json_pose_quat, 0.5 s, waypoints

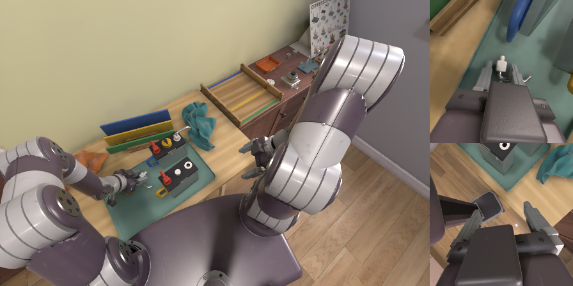R 243 -233 1130, 20 54 -82, 94 -35 0, 94. L 423 177 945, 38 -43 -82, -83 -56 -10, 39. Base. Camera 6 -25 1749, 49 -19 -85, -36 -93 0
{"right": {"position": [0.243, -0.233, 1.130], "rotation": [0.172, -0.783, -0.545, -0.246], "gripper": 0.094}, "left": {"position": [0.423, 0.177, 0.945], "rotation": [0.100, 0.835, -0.460, 0.285], "gripper": 0.039}, "base": [0.000, 0.000, 0.000]}

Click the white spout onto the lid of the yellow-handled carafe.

{"right": {"rotation": [0.172, -0.785, -0.542, -0.246]}, "left": {"position": [0.422, 0.177, 0.953], "rotation": [0.099, 0.826, -0.472, 0.291], "gripper": 0.000}}
